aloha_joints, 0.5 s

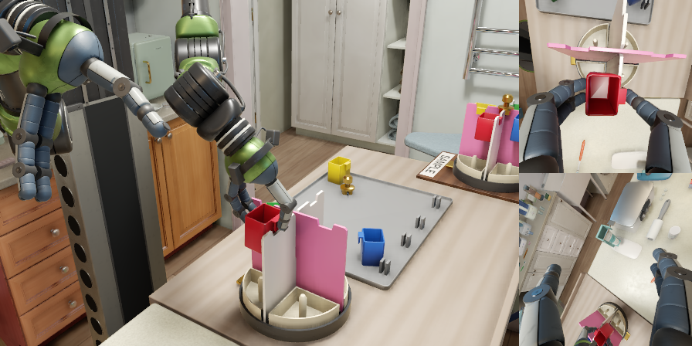R joints 30 18 121 43 -75 119, 631 -432 443, 65 -21 -73, -68 -59 -44, 126, tips 0 -75 146, 12 74 147, -12 74 147. L joints -43 35 65 -40 -78 -138, 594 -126 216, 4 25 -97, 100 6 6, 48, tips 0 33 145, 12 -32 147, -12 -33 147. Torso joints 826. Base. Camera 1049 -656 629, -60 68 -43, 76 65 -3
[-0.754, 0.618, 1.135, -0.697, -1.368, -2.405, 0.38, 0.000, 0.033, 0.145, 0.012, -0.032, 0.147, -0.012, -0.033, 0.147, 0.521, 0.318, 2.104, 0.745, -1.309, 2.072, 1.00, 0.000, -0.075, 0.146, 0.012, 0.074, 0.147, -0.012, 0.074, 0.147, 0.826, 0.000, 0.000, 0.000]

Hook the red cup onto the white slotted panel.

[-0.762, 0.598, 1.097, -0.737, -1.310, -2.347, 0.27, 0.000, 0.018, 0.142, 0.012, -0.020, 0.144, -0.012, -0.020, 0.145, 0.521, 0.318, 2.104, 0.745, -1.309, 2.072, 1.00, 0.000, -0.075, 0.146, 0.012, 0.074, 0.147, -0.012, 0.074, 0.147, 0.826, 0.000, 0.000, 0.000]
